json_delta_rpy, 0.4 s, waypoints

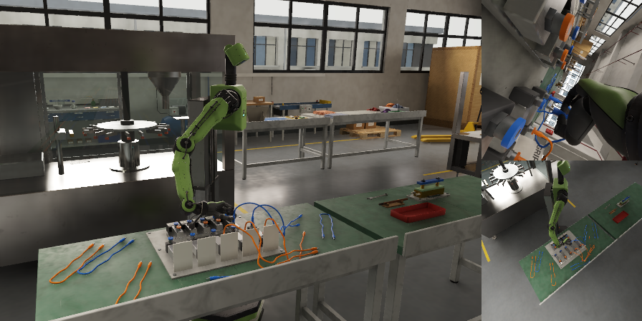R 218 -498 962, 96 -15 -22, 15 99 -1, 0, tips 18 36 106, 19 56 108, 6 46 62, -10 44 55. Base. Camera 635 -2060 1629, -24 94 -24, 97 25 1

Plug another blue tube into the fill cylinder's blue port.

{"arm": {"position": {"x": -0.5, "y": 0.1, "z": -10.0}, "rotation": {"roll": 0.3, "pitch": 0.1, "yaw": -2.4}, "thumb": {"thumb_x": 0.5, "thumb_y": 11.5, "thumb_z": -5.3}, "index": {"index_x": 2.2, "index_y": -14.0, "index_z": -11.1}, "middle": {"middle_x": 0.0, "middle_y": 0.0, "middle_z": 0.1}, "ring": {"ring_x": 0.0, "ring_y": 0.0, "ring_z": 0.1}}, "base": {"forward": 0.2, "left": 0.0, "turn_left": 0.0}}
